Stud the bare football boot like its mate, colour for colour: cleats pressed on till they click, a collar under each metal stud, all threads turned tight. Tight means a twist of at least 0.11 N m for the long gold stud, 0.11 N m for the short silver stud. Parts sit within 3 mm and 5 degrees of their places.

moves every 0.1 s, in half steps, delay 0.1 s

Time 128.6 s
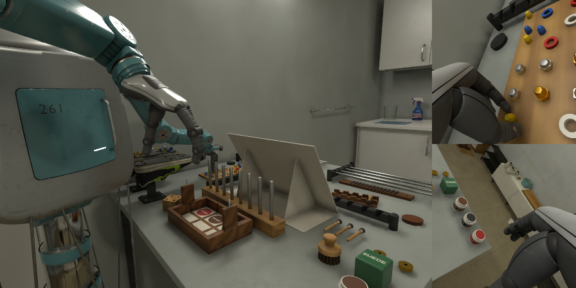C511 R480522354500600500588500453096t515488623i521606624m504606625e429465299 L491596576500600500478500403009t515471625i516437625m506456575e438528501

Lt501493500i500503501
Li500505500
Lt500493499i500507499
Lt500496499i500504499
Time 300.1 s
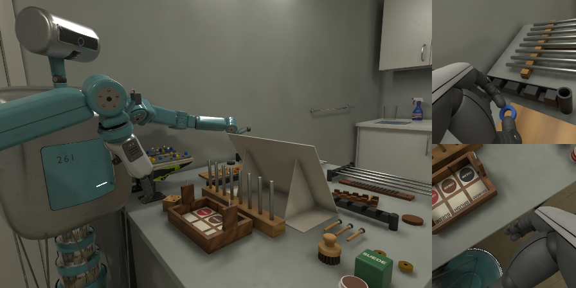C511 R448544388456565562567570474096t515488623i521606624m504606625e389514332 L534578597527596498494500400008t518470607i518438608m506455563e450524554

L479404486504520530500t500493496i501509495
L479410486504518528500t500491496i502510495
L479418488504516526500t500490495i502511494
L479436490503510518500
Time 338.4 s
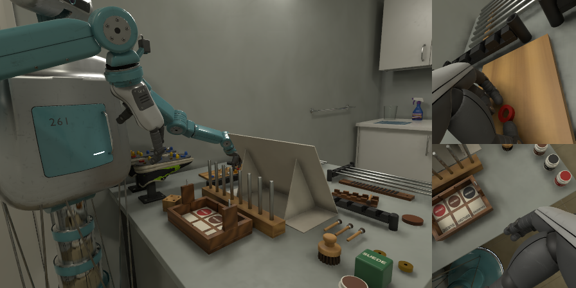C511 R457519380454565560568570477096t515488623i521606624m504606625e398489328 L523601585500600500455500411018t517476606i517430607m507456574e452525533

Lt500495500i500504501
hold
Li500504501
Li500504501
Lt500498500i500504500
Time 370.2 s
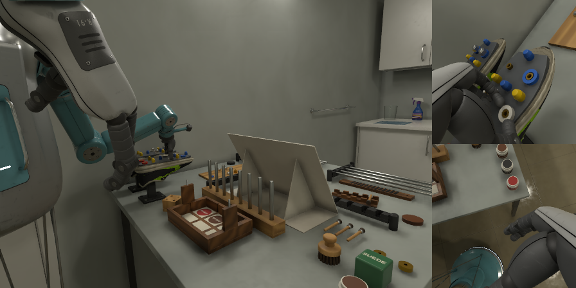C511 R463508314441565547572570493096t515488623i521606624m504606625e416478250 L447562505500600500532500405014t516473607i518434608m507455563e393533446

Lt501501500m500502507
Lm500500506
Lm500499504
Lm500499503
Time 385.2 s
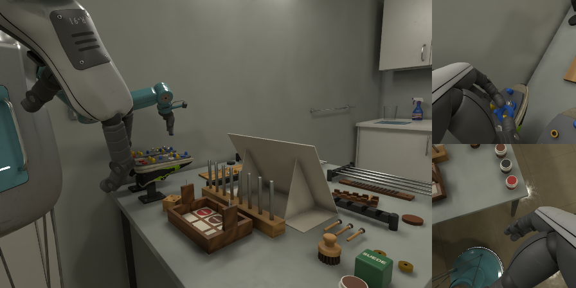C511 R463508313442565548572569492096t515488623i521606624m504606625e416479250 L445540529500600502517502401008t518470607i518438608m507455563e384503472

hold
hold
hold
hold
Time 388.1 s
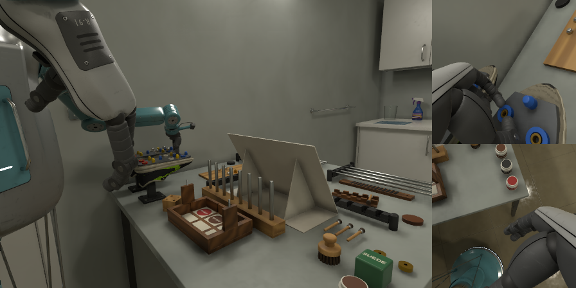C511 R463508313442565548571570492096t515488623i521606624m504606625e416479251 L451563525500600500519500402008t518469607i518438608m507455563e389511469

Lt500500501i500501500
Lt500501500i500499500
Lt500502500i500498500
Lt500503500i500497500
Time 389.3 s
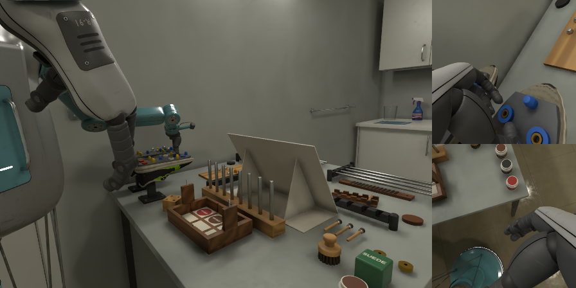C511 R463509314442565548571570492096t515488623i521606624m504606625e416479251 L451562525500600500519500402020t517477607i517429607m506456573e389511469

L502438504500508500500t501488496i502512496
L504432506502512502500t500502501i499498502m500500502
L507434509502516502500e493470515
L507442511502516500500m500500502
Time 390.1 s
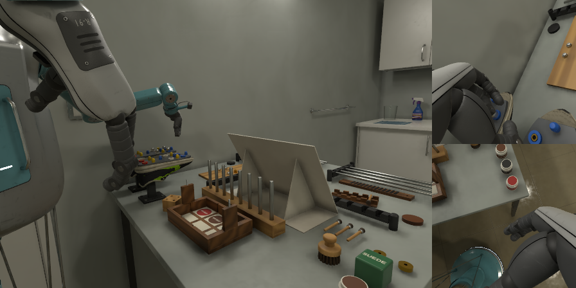C511 R463509314442565548571570492096t515488623i521606624m504606625e416478251 L453541528500600501505501400016t517475606i517431608m506456574e387503473

hold
hold
B500501500
B499507497
B498518493
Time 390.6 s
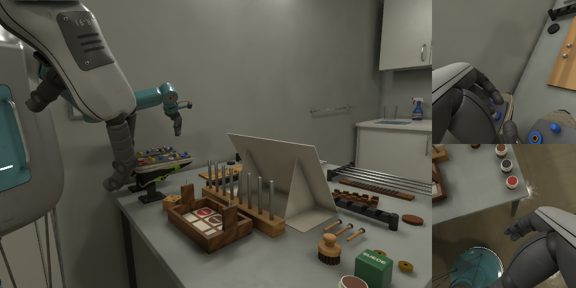C511 R463509314442565548571570492096t515488623i521606624m504606625e416478251 L453541528500600501505501400016t517475606i517431608m506456574e388503473

B498531489
B497542485
B496551481
B495557478
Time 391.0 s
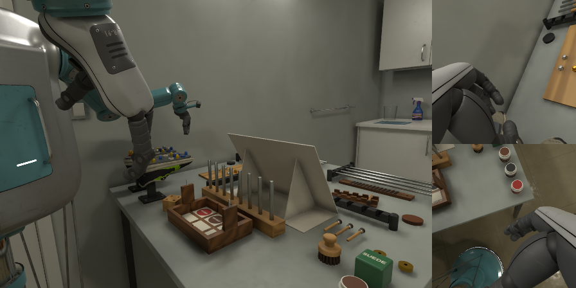C511 R466509324444565550571570489096t515488623i521606624m504606625e416478261 L465541539500600501501501400016t517475606i517431608m506456574e395503484

B495561476
B496563476
B496561477
B496557478
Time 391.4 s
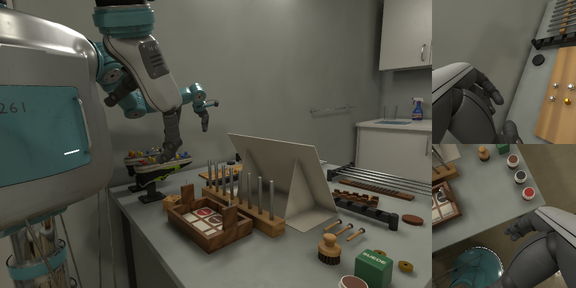C511 R472508343447565554570569484096t515488623i521606624m504606625e418478283 L486541557500600501494501400016t517475606i517431608m506456574e412503507

B496550481
B497540485
B498529489
B499517493
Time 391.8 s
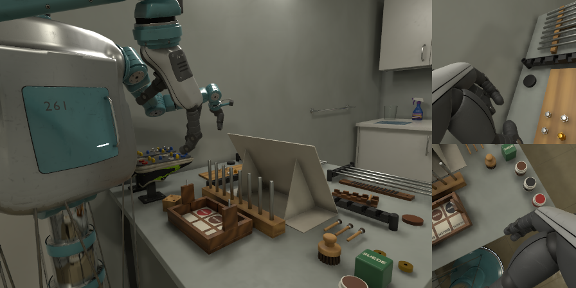C511 R478508358450566557569570480096t515488623i521606624m504606625e421478301 L504541570500600501489501401016t517475606i517431608m506456574e428503525

hold
hold
hold
hold
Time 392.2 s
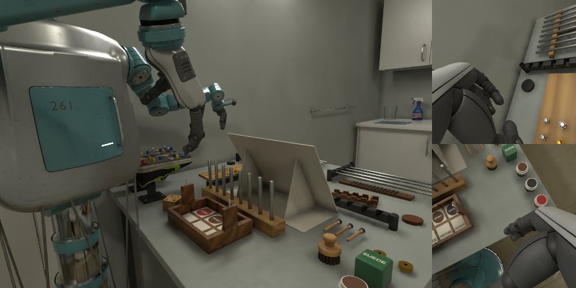C511 R478508358451565557569570480096t515488623i521606624m504606625e421478305 L506541571500600501488501401016t517475606i517431608m506456574e432503529

hold
hold
hold
hold
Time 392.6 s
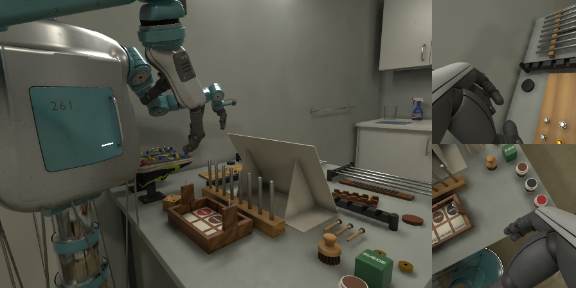C511 R478508359451565557569570480096t515488623i521606624m504606625e421478305 L506541571500600501488501401016t517475606i517431608m506456574e432503528

Lt500501502i499498503
Lt501508510i498489512
Lt503518517i498476517
Lt499529514i500470511
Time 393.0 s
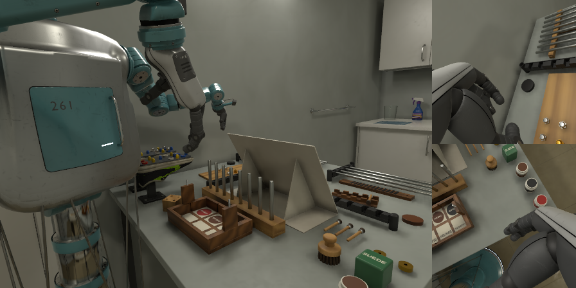C511 R479509359451565557569570480096t515488623i521606624m504606625e421478305 L506541571500600501488501401025t518480613i515423617m506456574e432503529

Lt498527506i501480503
Lt498517500
Lt498507499i500496499
Lt499503499
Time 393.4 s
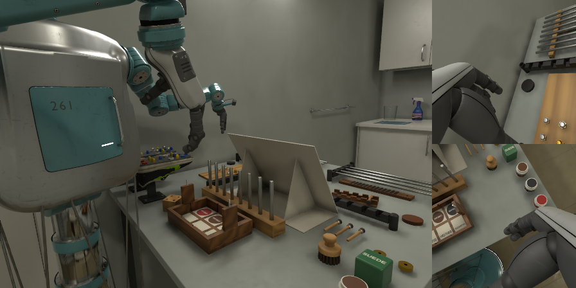C511 R478509359451565557569570480096t515488623i521606624m504606625e421478305 L506541571500600501488501401067t517509624i515397625m506456574e432503529

Lt499502499
hold
Lt500497501i500501500
L500514500t500488502i500506502
L498534500500504500500t500482501i500511501
L496558502500510500500i500515501
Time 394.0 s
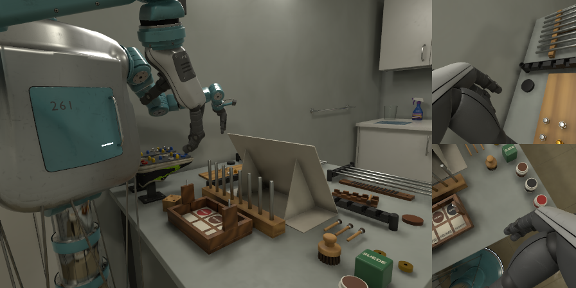C511 R478508359451565557569570480096t515488623i521606624m504606625e421478305 L506542571500600501488501401066t515507624i515396624m506456574e432503528

L496576504500516500500t500489500i500512500
L496590502500520500500t500489500i500511500
L496596502500522500500t500485500i500512500e487522487
L496600502500524500500t500487500i500511500e491520489
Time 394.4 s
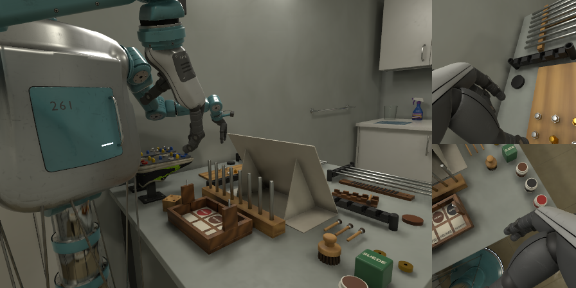C511 R478508359451565557569570480096t515488623i521606624m504606625e421478305 L505557572500600501478501403040t515490624i515413626m506456574e429508526

L496600502498524500500t500490500i500511500e497522486
L498592502498522498500t499500500i500506500e503522486
L498582502500518498500t500497499i500507499m500500499
L498568500500514500500t500499500i500503500m500501500
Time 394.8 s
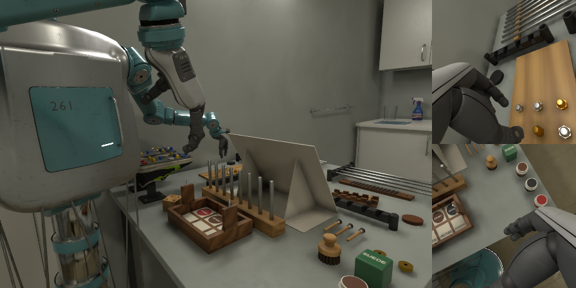C511 R478508359451565557569570480096t515488623i521606624m504606625e421478305 L505577572500600500462500408020t515477624i515427626m506456574e429512523

L498554500500508500500t500497500i499505500m500500501
L500532500t500501500i500501500m500500501
L500514500t501492498i501509498m500500498
Lt500498500i500501500m500499500
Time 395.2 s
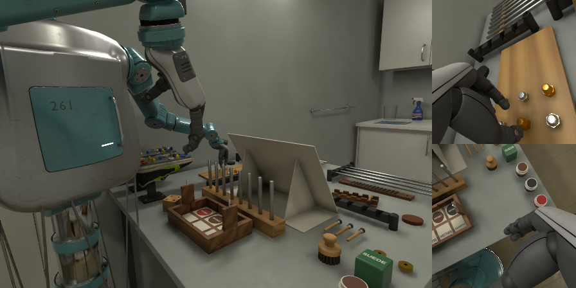C511 R479509359451565557569570480096t515488623i521606624m504606625e421478305 L504589572500600500455500410016t515476624i515431625m506457575e431516521

Lt500495499i500505499m500500499
Lt500490498i501511497m500500497
Lt500502501i500498501m500500501
hold
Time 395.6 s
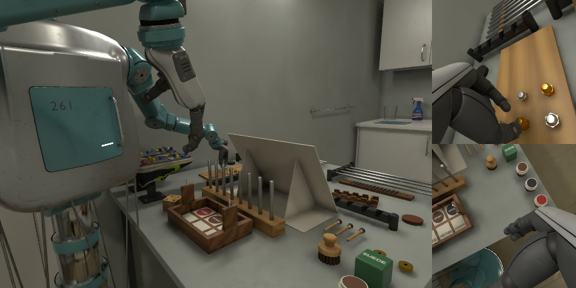C511 R478509359451565557569570480096t515488623i521606624m504606625e421478305 L504589572500600500455500410006t515469623i516439624m506457573e431516521

Li499492502
hold
hold
L500510498
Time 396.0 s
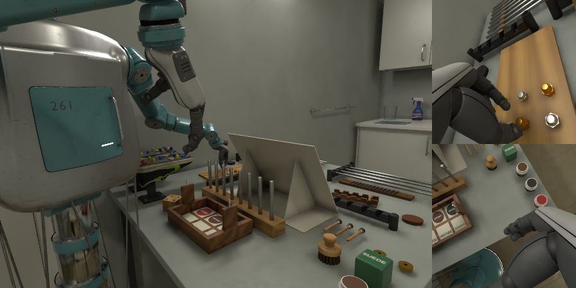C511 R478509359451565557569570480096t515488623i521606624m504606625e421478305 L504589572500600500456500410014t515474624i515433626m506456575e431516521

L498520498
L498526498
L500524500
L500520500
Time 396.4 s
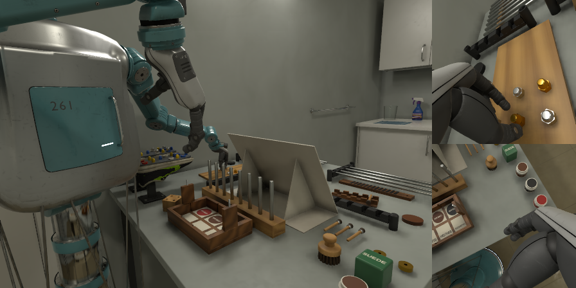C511 R478509359451565557569570480096t515488623i521606624m504606625e421478305 L504593572500600500456500410014t515474624i515433626m506456575e432517519

L500514500
L500512500
L500508500
hold
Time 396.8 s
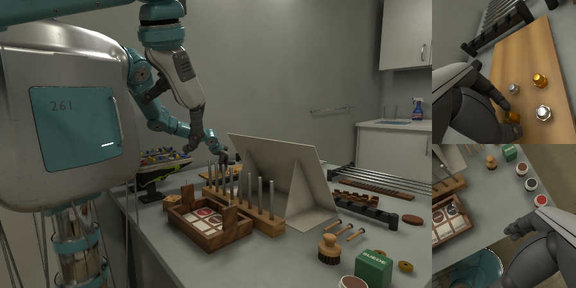C511 R478508359451565557569570480096t515488623i521606624m504606625e421478305 L504596572500600500456500410014t515474624i515433626m506456575e434519518

hold
L500500500t500496500i500503500
Lt500494500i500506500
Lt500494500
Lt500495500i501506500
Lt500495500i501506500
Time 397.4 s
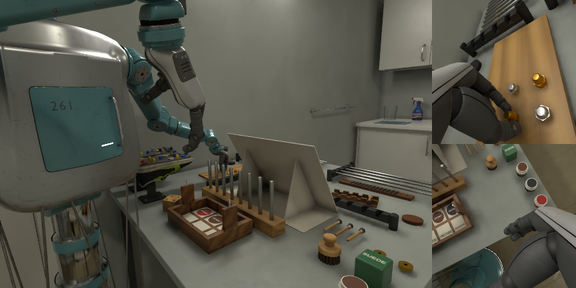C511 R478509359451565557569570480096t515488623i521606624m504606625e421478305 L504596572500600500456500410007t515469625i515437626m506456575e434519518

Lt500498499i500503499
Lt500494497i500507497m500500498
Lt501488496i502511496m500500497
Lt501486496i502512496m500500497
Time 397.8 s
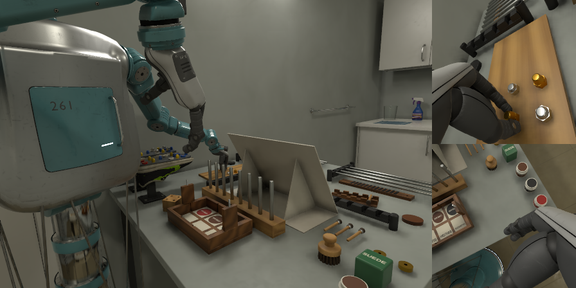C511 R478509359451565557569570480096t515488623i521606624m504606625e421478305 L504596572500600500456500410004t515468624i516440625m506456574e434519518

Lt501487496m500500497
Lm500500497
Li502512496m500500497
Lm500500497
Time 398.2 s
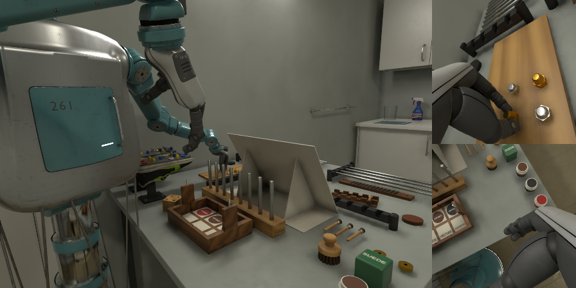C511 R478509359451565557569570480096t515488623i521606624m504606625e421478305 L504596572500600500456500410003t515466624i516440625m506456570e434519518

hold
L500498500m500500497
L500492500
L500486500m500500497
L500482500
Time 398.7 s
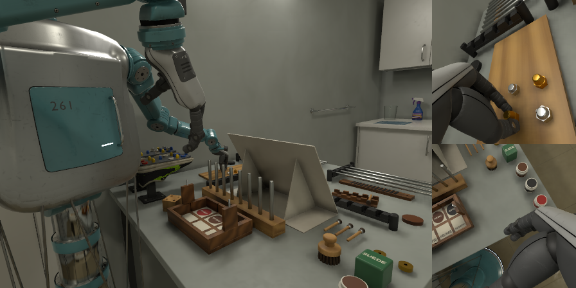C511 R479509359451565557569570480096t515488623i521606624m504606625e421478305 L504596572500600500456500410003t515466624i516440625m507456566e434518518

L498474500m500499498
L498462498
L490448495
L479434490500498500500
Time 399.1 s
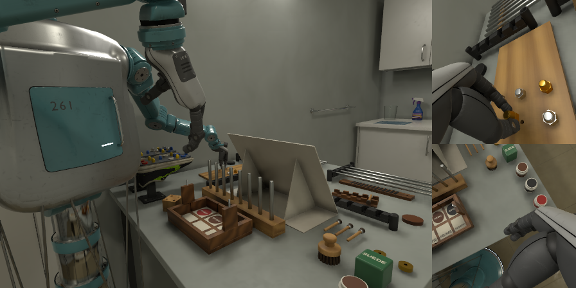C511 R479509359451565557569570480096t515488623i521606624m504606625e421478305 L504590572500600500456500410004t515466624i516440625m507455564e431517520

L469422485498496500500e445468519
L466414483498496500500e443462517
L464410481498496502500e446478504
L464410481500494502500e453498492
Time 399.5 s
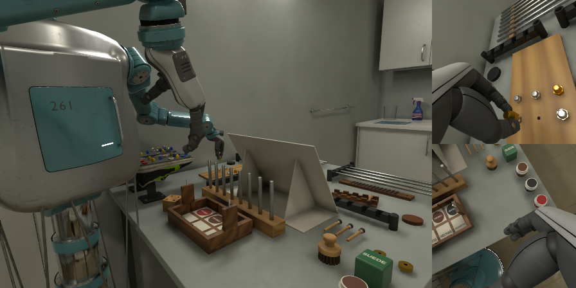C511 R478508359451565557569570480096t515488623i521606624m504606625e421478305 L498574569500600500457500410004t515466624i516440625m507455563e420510523

L464410483502490500500e462514481
L466408483502482498500e473508486
L472414482504474500500
L480424482504470500500
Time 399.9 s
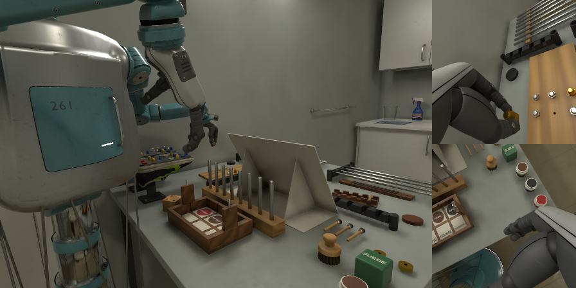C511 R478508359451565557569570480096t515488623i521606624m504606625e421478305 L491555565501600501464501407004t515466624i516440625m507455563e411511521

L492436481502472500500
L500448480500476500500
L505466484500484502500
Lt502488497m500500499
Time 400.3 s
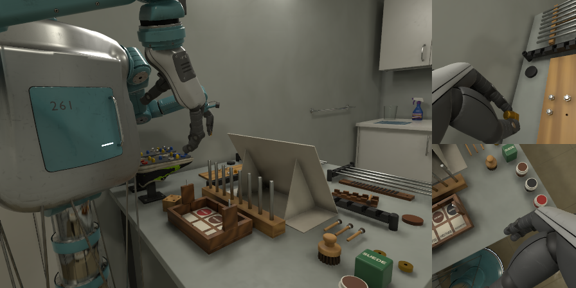C511 R478509359451565557569570480096t515488623i521606624m504606625e421478305 L489541561501600503483503401004t515466624i516440625m507455563e413510522

hold
hold
L500500500
B500499500
